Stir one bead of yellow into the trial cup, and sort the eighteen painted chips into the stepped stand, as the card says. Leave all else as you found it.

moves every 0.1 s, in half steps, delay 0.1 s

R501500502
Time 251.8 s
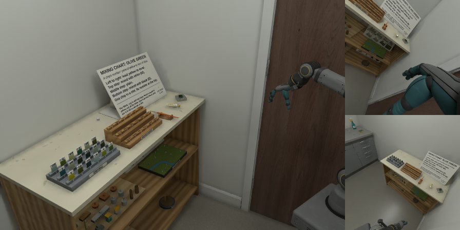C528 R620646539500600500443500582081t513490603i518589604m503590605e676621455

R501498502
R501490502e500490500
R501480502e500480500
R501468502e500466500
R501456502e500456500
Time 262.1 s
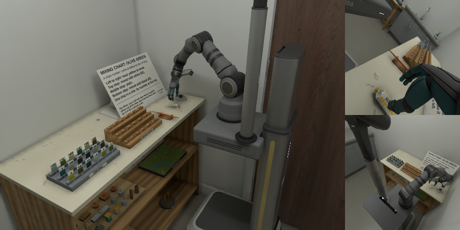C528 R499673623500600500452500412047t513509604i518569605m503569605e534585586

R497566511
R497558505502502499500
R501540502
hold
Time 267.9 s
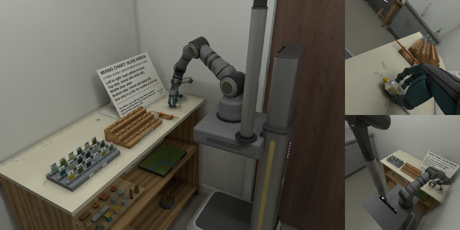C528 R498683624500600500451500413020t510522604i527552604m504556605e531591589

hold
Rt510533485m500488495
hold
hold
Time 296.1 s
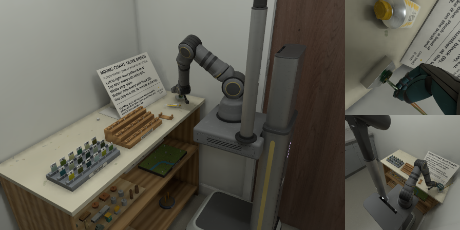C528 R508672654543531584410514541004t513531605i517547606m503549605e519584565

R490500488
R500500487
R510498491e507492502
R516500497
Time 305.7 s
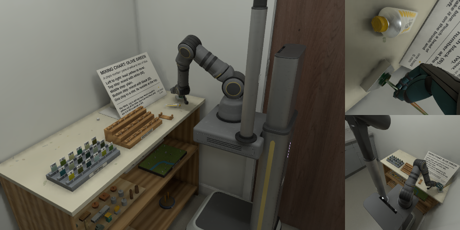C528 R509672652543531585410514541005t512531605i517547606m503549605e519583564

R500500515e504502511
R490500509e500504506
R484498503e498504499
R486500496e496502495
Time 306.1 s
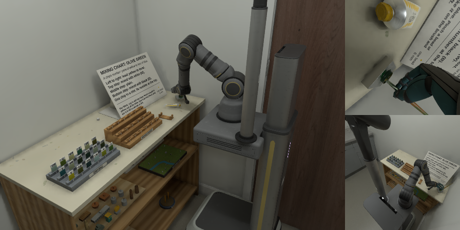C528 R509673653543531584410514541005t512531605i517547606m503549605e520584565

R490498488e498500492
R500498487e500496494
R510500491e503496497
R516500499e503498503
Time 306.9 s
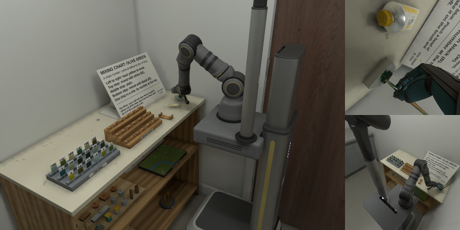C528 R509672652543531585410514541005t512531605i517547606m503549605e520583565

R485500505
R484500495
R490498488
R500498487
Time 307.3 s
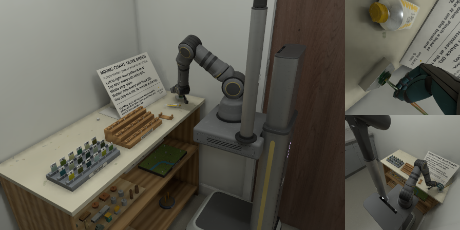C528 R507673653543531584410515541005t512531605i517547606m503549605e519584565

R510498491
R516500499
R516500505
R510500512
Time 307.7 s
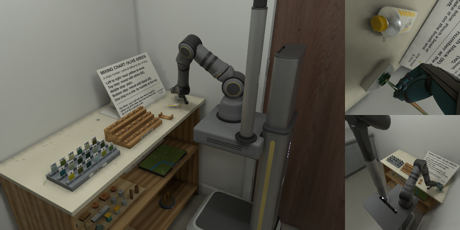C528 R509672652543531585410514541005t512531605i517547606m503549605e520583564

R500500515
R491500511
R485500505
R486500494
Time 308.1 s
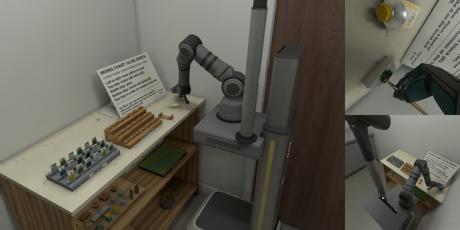C528 R509672653543531584410514541005t512531605i517547606m503549605e520584565

R490500488
R500498487
R510498491
R516500499
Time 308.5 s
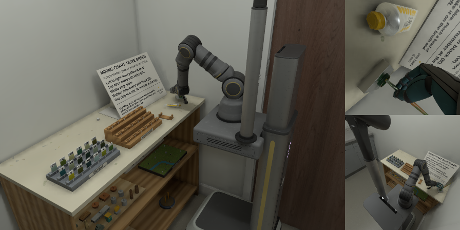C528 R507672652543531584410514541005t512531605i517547606m503549605e520583564

R517500507
R510500512
R500500515
R490500509
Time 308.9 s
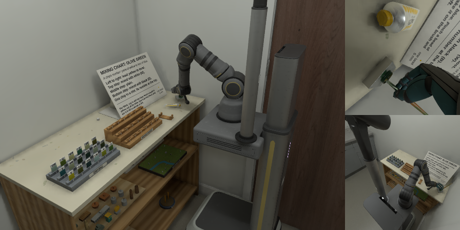C528 R509672653543531585410514541005t512531605i517547606m503549605e520583565

R485500505t502509497m500499500
R484498495
R490498488
R500498487
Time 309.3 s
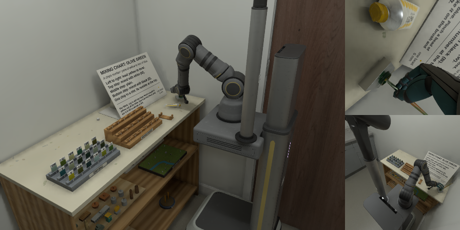C528 R507672653543531584410514541005t513531605i517547606m503550605e519584564

R510500491
R516500499
R516500505
R510500512
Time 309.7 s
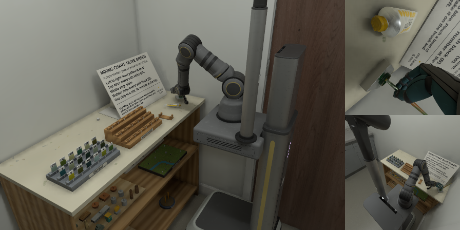C528 R509672652543531585410514541005t513531605i517547606m503550605e520583564

R500500515
R491500511
R485500505
R484500495
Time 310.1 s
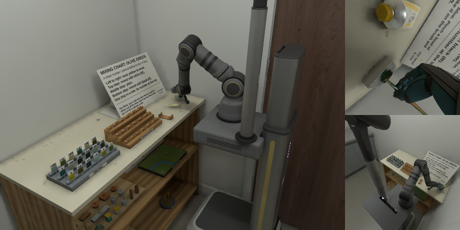C528 R509672653543531584410514541005t513531605i517547606m503550605e520584565

R490500488
R500500487
R509498489
R511500495
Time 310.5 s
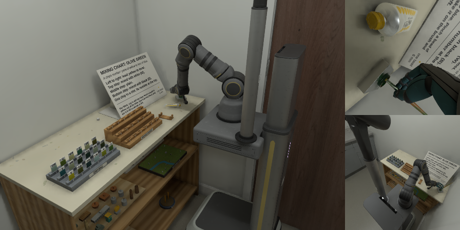C528 R507672652543531584410514541005t513531605i517547606m503550605e519583564

hold
R504500501
hold
hold
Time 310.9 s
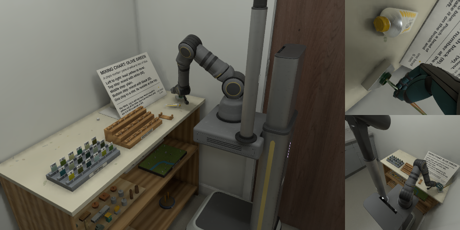C528 R508672651543531585410514541005t513531605i517547606m503550605e520583564

hold
R506500505
R509500510
R508500512
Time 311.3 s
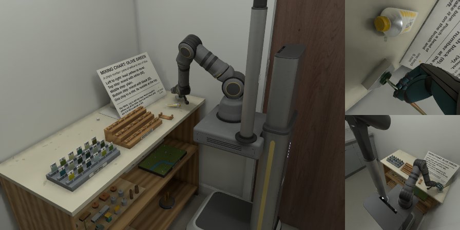C528 R509672651543531584410514541005t513531605i517547606m503549605e520583564

R500500515
R488500510
R482500503
R484500495
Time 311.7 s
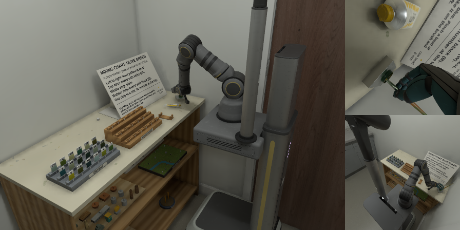C528 R509673653543531584410514541005t513531605i517547606m503550605e519584565

R490498488
R500498487
R510498491
R516500499
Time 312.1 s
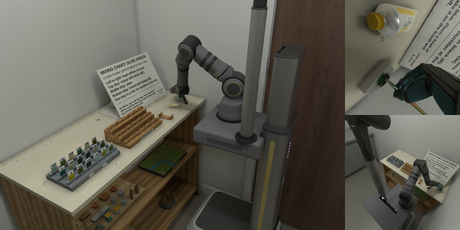C528 R507672652543531584410514541005t513531605i517547606m503550605e519583564

R517500507m500497499
R510500514
R500500515
R490500509
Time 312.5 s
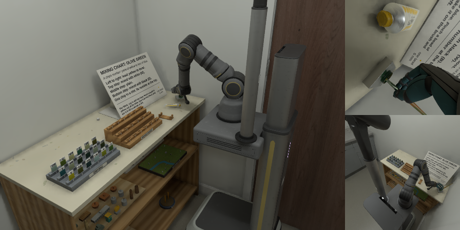C528 R510672652543531585410514541004t513531605i517547606m503549605e520583565

R484500503
R484500495
R490500488
R500500487
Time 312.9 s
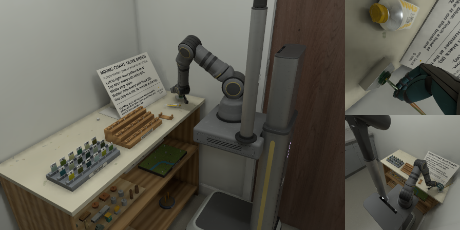C528 R507672653543531584410514541004t513531605i517547606m503549605e519584564

R512500490
R516500499
R517500507
R510500514t500508497
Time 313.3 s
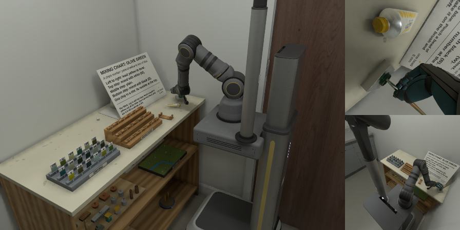C528 R509672651543531585410514541004t513531605i517547606m503549605e519583564

R500500515
R490498509
R484498503
R484498495
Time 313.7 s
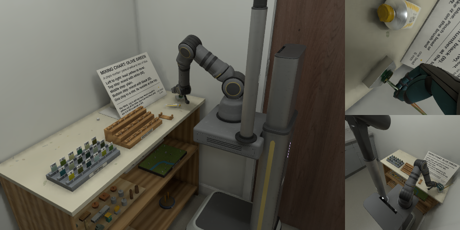C528 R509672653543531584410514541005t512531605i517547606m503549605e519584565

R490500488
R500500487
R512500490
R516500499
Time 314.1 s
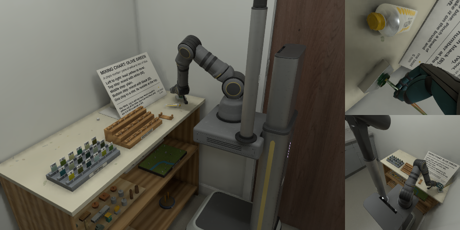C528 R508672652543531584410514541005t512531605i517547606m503549605e519583563

R517500507
R510500512
R500500515
R490500509
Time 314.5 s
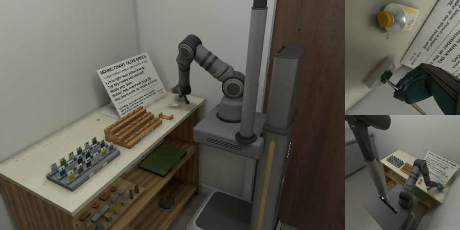C528 R510672652543531584410514541004t512531604i517547606m503549605e519583564

R482498503
R484498495
R490498488
R503500489
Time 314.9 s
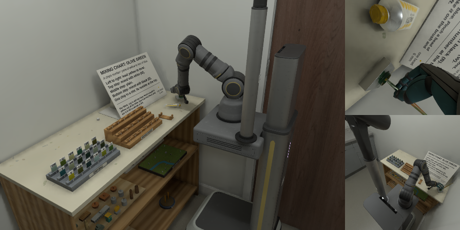C528 R507672653543531585410514541004t512531604i517547606m503549605e519584564

R512500490
R516500499
R514500506
R510500512
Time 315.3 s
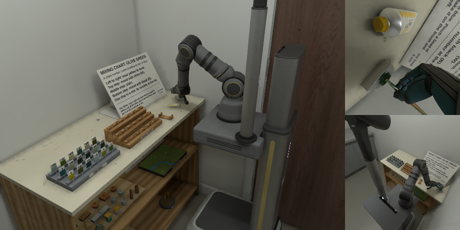C528 R509672651543531585410514541004t512531604i517547606m503549605e519583564

R500500515
R491500511
R485498505
R484498495t502508498
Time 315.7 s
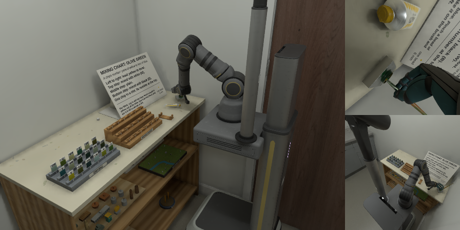C528 R509672653543531584410514541004t512531604i517547606m503549605e519584564

R490498488
R500500487
R510500491
R516500497
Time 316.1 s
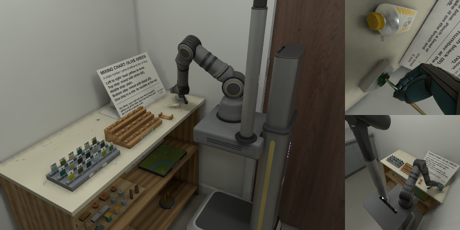C528 R507672652543531584410514541005t513531605i517547606m503549605e519584563

R516500505
R510500514
R500500515
R491500511
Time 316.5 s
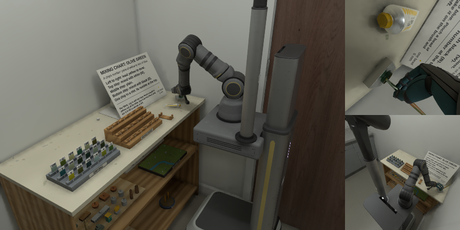C528 R510672652543531585410514541005t513531605i517547606m503549605e519583564

R485500505
R487498498
R493498492e504496501
R502500493
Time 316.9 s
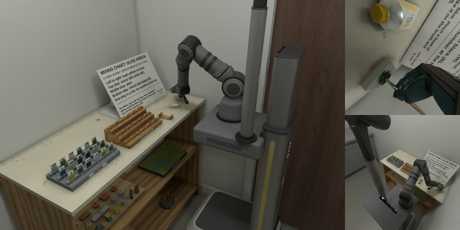C528 R508672653543531585410514541005t513531605i517547606m503549605e519584564

R508496498
R506478500
R504454501
R501420502
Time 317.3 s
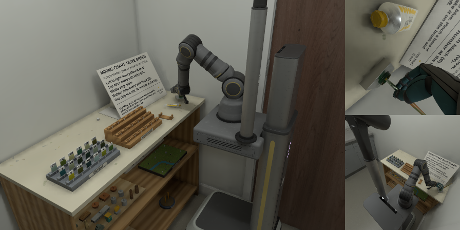C528 R508671652543531584410514541005t513531605i517547606m503549605e521581564

R501400502
R501398502
R502416499
R500448500
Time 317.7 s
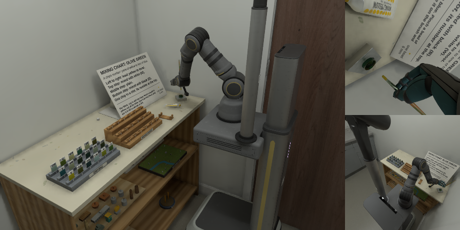C528 R508656652543532585410514541005t513531605i517547606m503549605e530571558

hold
hold
hold
hold
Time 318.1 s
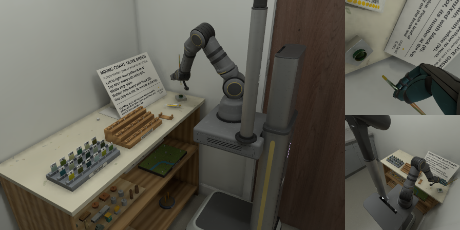C528 R508651652543531584410514541005t513531605i517547606m503549605e532569557

R501520502
R499542502
R497570505
R496584507
R497584505
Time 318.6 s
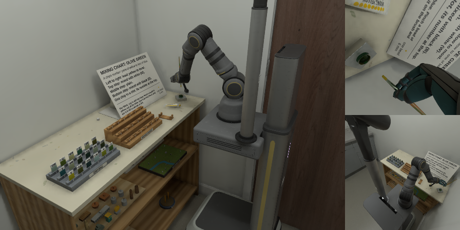C528 R508656652543531584410514541005t513531605i517547606m503549605e529573559

R499572504
R499556502
R500544500
R502530499
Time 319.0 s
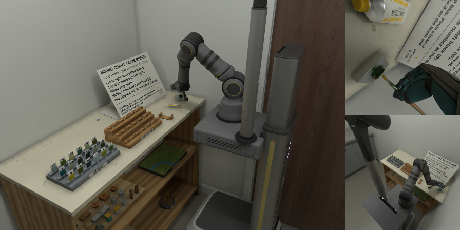C528 R508670653543531584410514541005t513531605i517547606m503549605e520582564

R504516501
R503508503t500508498
R502502506
R495500506
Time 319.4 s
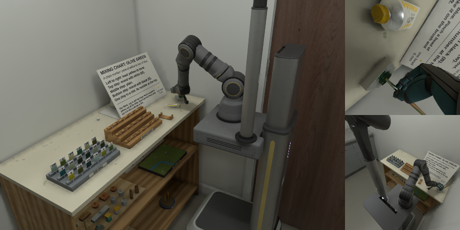C528 R508673653543531584410514541005t512530605i517546606m503549605e519584565

R489498505
R487498498
R491500492
R501500489
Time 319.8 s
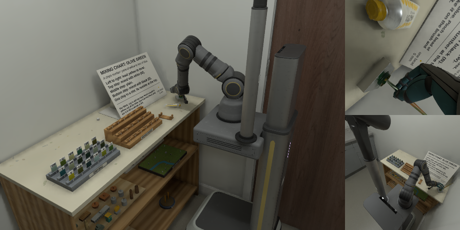C528 R507673654543531584410514541005t512530605i517546606m503549605e519584564

R510500491
R516500497
R516500505
R512500511
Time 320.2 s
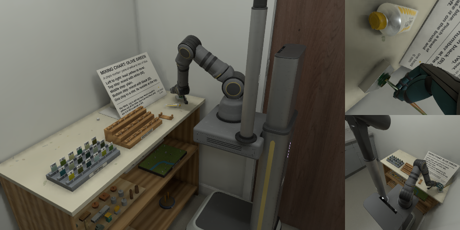C528 R508673652543531585410514541005t512530605i517546606m503549605e519584564

R500500515
R491500511
R485498505
R484498496
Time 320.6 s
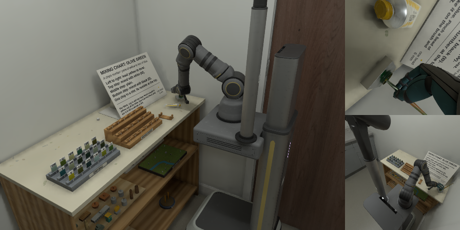C528 R508673654543531584410514541005t512530605i517546606m503549605e519584565

R488498489
R500500487
R510500491
R516500497t501508497m500497498
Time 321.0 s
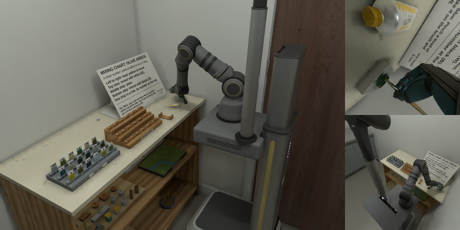C528 R507673652543531584410514541005t512530605i517546606m503549605e519584564

R516500505
R510500512
R500500515
R491500511
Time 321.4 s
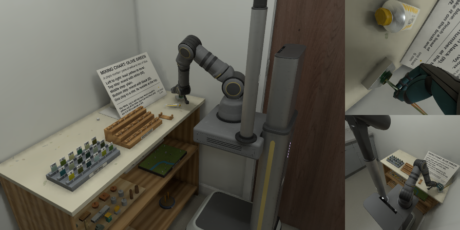C528 R509673653543531584410514541004t512530605i517546606m503548604e519584565

R485500505
R486500496
R488498489
R500500487
